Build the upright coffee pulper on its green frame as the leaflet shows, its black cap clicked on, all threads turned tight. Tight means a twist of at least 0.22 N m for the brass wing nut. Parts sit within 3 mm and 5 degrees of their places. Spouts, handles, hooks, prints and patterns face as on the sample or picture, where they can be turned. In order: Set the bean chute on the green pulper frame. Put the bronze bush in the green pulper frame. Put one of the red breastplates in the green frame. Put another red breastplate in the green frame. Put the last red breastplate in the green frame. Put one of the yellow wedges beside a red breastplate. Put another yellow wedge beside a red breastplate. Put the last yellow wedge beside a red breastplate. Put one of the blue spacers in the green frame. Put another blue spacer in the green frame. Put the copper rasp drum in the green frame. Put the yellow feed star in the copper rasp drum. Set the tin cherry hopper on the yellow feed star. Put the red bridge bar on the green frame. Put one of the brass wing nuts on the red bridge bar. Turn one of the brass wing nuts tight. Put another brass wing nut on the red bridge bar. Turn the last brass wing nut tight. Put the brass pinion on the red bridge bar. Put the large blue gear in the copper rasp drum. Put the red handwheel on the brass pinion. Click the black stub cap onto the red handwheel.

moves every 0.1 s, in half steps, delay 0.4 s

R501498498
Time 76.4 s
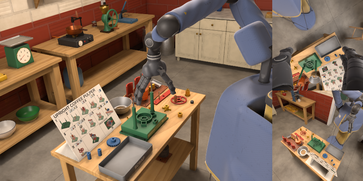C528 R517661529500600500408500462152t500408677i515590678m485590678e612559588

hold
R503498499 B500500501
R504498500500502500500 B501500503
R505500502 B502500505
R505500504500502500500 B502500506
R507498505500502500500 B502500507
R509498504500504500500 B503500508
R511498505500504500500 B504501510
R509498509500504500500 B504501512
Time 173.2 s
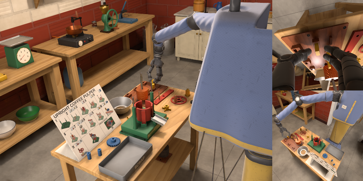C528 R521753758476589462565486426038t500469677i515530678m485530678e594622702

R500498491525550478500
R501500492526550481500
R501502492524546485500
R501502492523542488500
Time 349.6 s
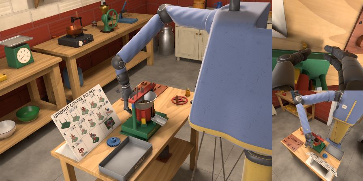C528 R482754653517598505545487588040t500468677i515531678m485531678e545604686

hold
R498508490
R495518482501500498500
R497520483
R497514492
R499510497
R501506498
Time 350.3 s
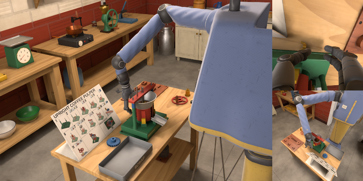C528 R481755653517598505545487588040t500468677i515531678m485531678e545604686

hold
Rt500497501
hold
R503504497t500496501
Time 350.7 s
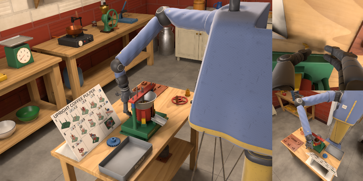C528 R481758651518598505545487588039t500470676i515531678m485531678e542607684

hold
R503504497t500495501
Rt500495502
R504502500t500494502
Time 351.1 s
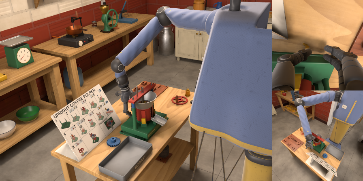C528 R480758651517598505545488588038t500470676i515531678m485531678e543607684

R505500502
R507500505
R507500505
R507502505
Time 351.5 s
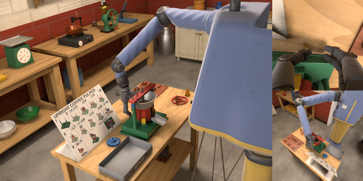C528 R481758651517598505545488588038t500470676i515531678m485531678e543607684

R507502505
R508504506
R508504506e507516503
R508504506t500497501e511522505
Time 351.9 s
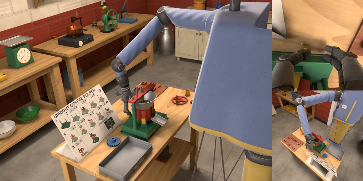C528 R481758652517598505545488588042t500467677i515531678m485531678e544607685

R508500506e515522506
R508500506t500501500e513520506
R506500507t500503499e509514504
R508500508e507508503
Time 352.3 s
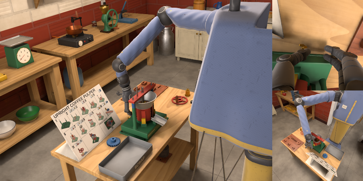C528 R482759653518598505545487588042t500466677i515531678m485531678e545608685

R509496510e508502506
R509488509e508494506
R507478505
R499468497
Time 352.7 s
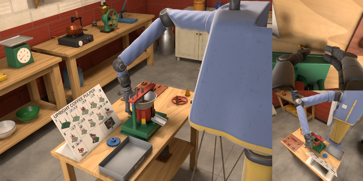C528 R484760655518598505545487588043t500466677i515531678m485531678e548611687

R496472489
R495478491
R498488495
hold
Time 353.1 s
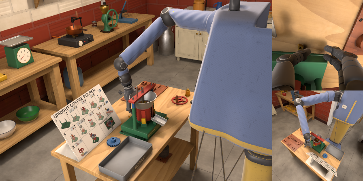C528 R485758657518598505545487588041t500467677i515531678m485531678e550609688

hold
R496498485496496505500t500505500i500496500m500495500
R490498474491490509500
R485500460490484513500t500505500i500496500m500495500
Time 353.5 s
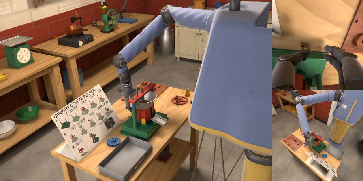C528 R485754656518598506545487588041t500467677i515531678m485531678e550607688

R481502454487482514500t500505500i500496500m500495500
R484506458487484514500t500505500i500496500m500496500
R486508468488486512500i500496500
R490508478492492508500t500503499i500498500
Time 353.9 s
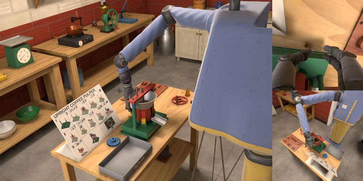C528 R483754653513599503541492591033t500471677i515528678m485527678e551607689

R495506487496496505500t500501500i500498500m500499500
hold
Rt500499500
hold
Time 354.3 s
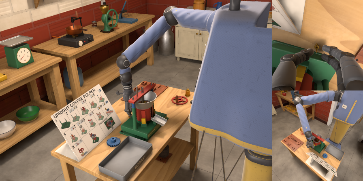C528 R479756645505600495531503595024t500476677i515523678m485523678e555609691

R501498498
hold
hold
R501512498
R501526498
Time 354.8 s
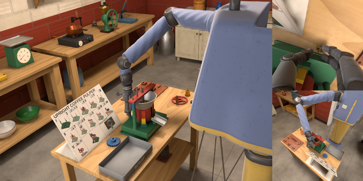C528 R478757644503600494530504595023t500476676i515522678m485522678e555610691

R501532498
R501524498
R502516496
R502508496
R502504496499500502500
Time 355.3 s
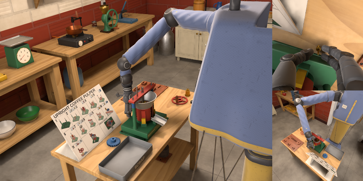C528 R479760644504600494530504595023t500476676i515522678m485522678e555612690

Ri500501501
R501504498
Ri500501502
hold
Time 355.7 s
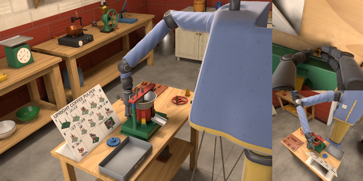C528 R479764644503600495530504595023t500476676i515522677m485522678e554615690

R500504496501502503500
R502504496501504507500t500503500i500498501m500496500
Rt500504500i500497501
Ri500496500m500496500
Rt500504500i500496500m500496500
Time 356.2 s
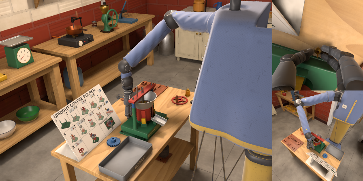C528 R479764645503600495531504595023t500476676i515521677m485522678e555615690

Rt500504500m500496500
Rt500504500i500496500
Rt500504501i500497501m500496501
Rt500501501i500497501
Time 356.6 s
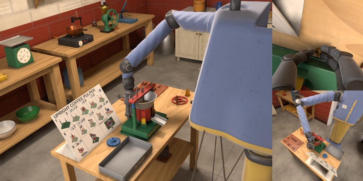C528 R479764645499600496532504595017t500480676i515519678m485519678e557615691

Ri500501500m500501500
Rt500503498i500499499m500498499
Rt500507496i500496498m500496498
R502504496t500509496i500494498m500494498
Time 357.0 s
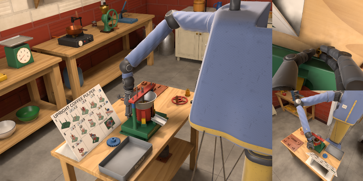C528 R478764645499600496532504595010t500483677i515516678m485516678e557615691

Rm500494498
Rt500507497i500494498
hold
hold
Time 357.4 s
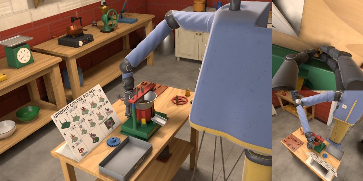C528 R478764645499600496532504595009t500485676i515516677m485516677e557615691

R502500496
R502494496
R502486496
R501480498
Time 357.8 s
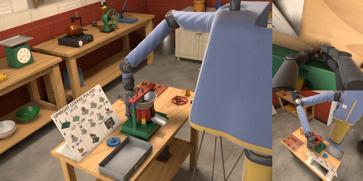C528 R478764645499600496532504595008t500485676i515516677m485515677e557615691

R501484498
hold
hold
hold
hold
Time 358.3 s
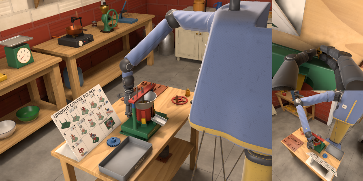C528 R479762645499600495532505595008t500485676i515516677m485515677e558614692

R496484500
R492468503
R485444509
R479430513500506500500
R476422514501528498500
R480424511502550496500
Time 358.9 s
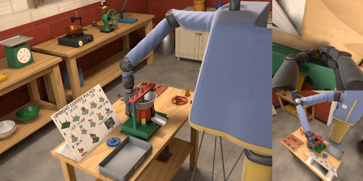C528 R478761645499600495532505595008t500485676i515516677m485515677e558613692

R481426505502562496500e499478502
R484430502502566496500e502478501
R486434498502564496500
R487434494501564498500
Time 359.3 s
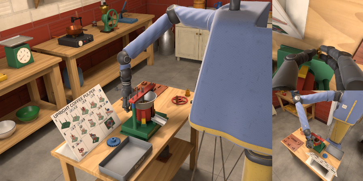C528 R475750647499600495535505593008t500485676i515516677m485515677e559607693

R494444489502564496500
R494440489502564496500
R497442483501566498500
R498446479501566498500
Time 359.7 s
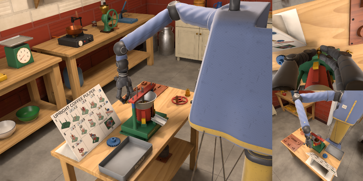C528 R470733649499600496576503565008t500485676i515516677m485515677e560601694

R502448475501564498500
R504450471501564498500
R508452466501564498500
R510454463502564496500
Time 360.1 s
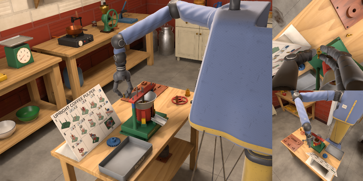C528 R469721647500600497597501523008t500485676i515516677m485515677e561599694

R511460459502564496500
R514464458501564498500
R518466453501564498500
R521468452501566498500
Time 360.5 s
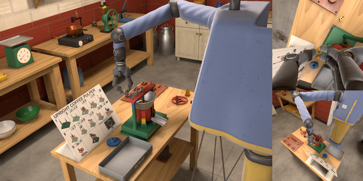C528 R470712642499600498598500482008t500485676i515516677m485515677e561597694

R521470448503566499500e467356470
R523472447503566499500e465328465
R528462440503574499500e467340461
R534458432501580498500e472386464
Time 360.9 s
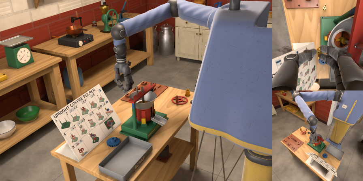C528 R473704633500600499576499435008t500485676i515516677m485515677e559597693

R536464428500572500500e482444477
R533466431500558500500
R533470436500534500500
R529474439
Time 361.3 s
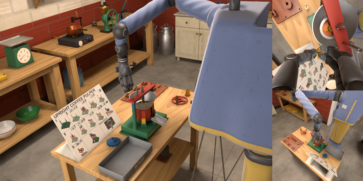C528 R476699623500600501542500409008t500485676i515516677m485515677e553576688

R523490453
R516504470499500497500t500506498i500494498m500494498
R508510486
R502506495498500499500
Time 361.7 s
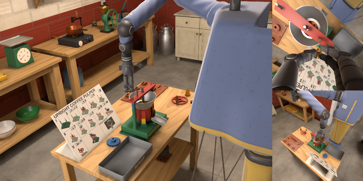C528 R483692609500600501501501400008t500485676i515516677m485515677e549567684

R501502498
hold
hold
hold
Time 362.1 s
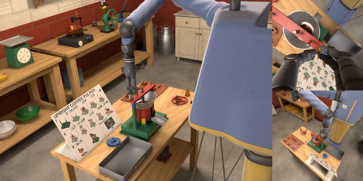C528 R487692603501600501501501400008t500485676i515516677m485515677e546568682

hold
hold
R500498496
hold
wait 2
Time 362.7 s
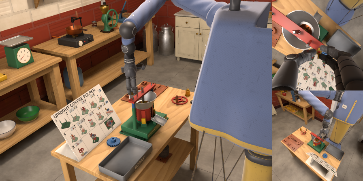C528 R487692603501600501501501400008t500485676i515515677m485515677e546568682

hold
R501500498
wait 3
R501500494503500499500e490486489
R501502492505498498500e479472478
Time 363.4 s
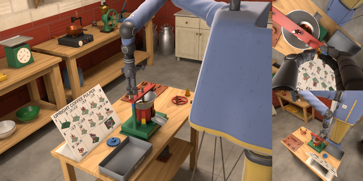C528 R487693603501600501501501400008t500485676i515515677m485515677e546568682

R500504489506496496500e472468470
R500506489507498494500e472480474
R501508492506498496500e478490481
R502510496
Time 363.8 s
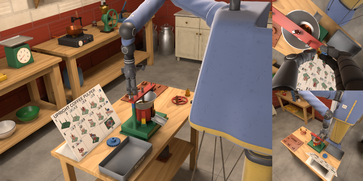C528 R487693602501600502501502400008t500485676i515515677m485515677e545567681

R501510498
R501510498
R502506496
R502502496
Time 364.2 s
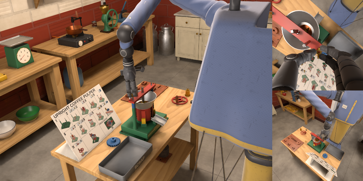C528 R487695601504600506503506400008t500485676i515515677m485515677e539562676

hold
hold
R502498496
R502500496501500503500
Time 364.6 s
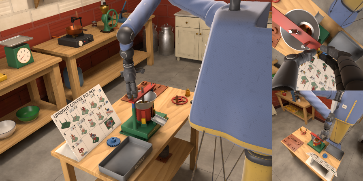C528 R487697601504600506503506400008t500485676i515515677m485515677e538563675

R502502496502500505500
R501502498501500507500
R501504498
R502506496
R502506496
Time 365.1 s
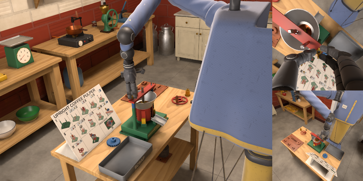C528 R487698601504600506503506400008t500485676i515515677m485515677e538564675

R500504496
hold
hold
Rt500505498i500496499m500496499
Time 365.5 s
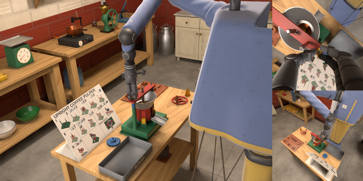C528 R487699601501600506503506400008t500485676i515515677m485515677e538565676

Rt500502500i500499500m500499500
Rt500499500i500501500m500501500
Rt500498500i500502500m500502500
Rt500497500i500504500m500504500
Rt500496500i500505500m500505500
Rt500492500i500508501m500506501
Ri500505501m500505501
hold
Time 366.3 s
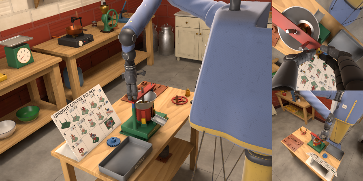C528 R487700601501600506503506400011t500483677i515517677m485516677e538565676

Rm500502500
R501496498499498502500t500496500i500503500m500505500
R501490494493488501500t500493500i500507500m500508500
R500484491487474499500
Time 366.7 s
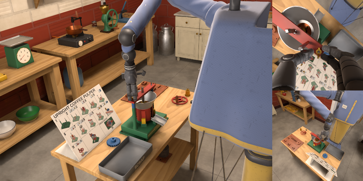C528 R487700601501600506503506400025t500476677i515524678m485522678e538565676

R496482494490452498500e524494515
R493484497496434498500e510480502
R490486489500424500500e497478492
R491490481500420500500e489486486
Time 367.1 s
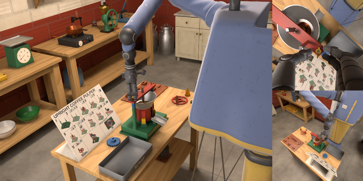C528 R487699600500600503509503400035t500470677i515528678m485528678e540566677

R496494474500422500500e485490485
R502496470500430500500e486490487
R515500467500444500500
R525502469500460500500
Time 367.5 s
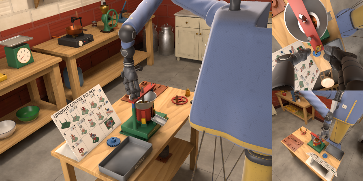C528 R485696599500600500554500416040t500468677i515531678m485531678e541562678

R529504478500478500500
R525504489
R512504503
R495502515
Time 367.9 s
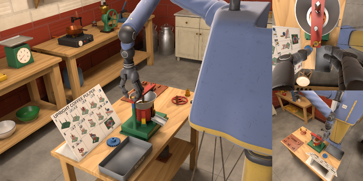C528 R486696593500600500586500449040t500468677i515531678m485531678e538559674

R489500526
R493498532
R508496536e533498523
R523496536e541498527
